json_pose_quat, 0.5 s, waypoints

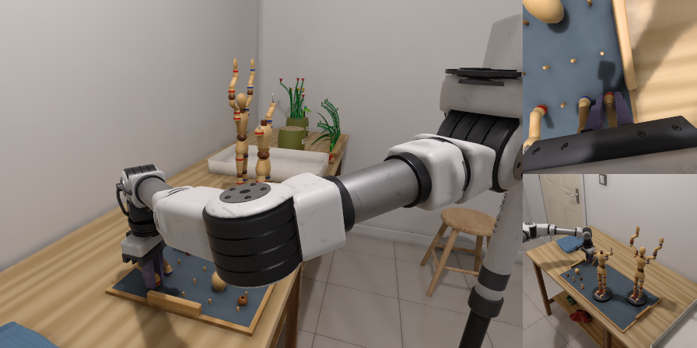R 797 54 35, 0 -1 -100, 0 100 -1, 18. Base. Camera 395 523 486, 30 -89 -34, -94 -33 1
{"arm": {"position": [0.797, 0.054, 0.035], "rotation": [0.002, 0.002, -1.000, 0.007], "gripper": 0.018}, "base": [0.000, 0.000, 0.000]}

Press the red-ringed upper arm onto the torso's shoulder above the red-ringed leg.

{"arm": {"position": [0.779, 0.018, 0.139], "rotation": [0.004, 0.128, -0.992, 0.005], "gripper": 0.000}}
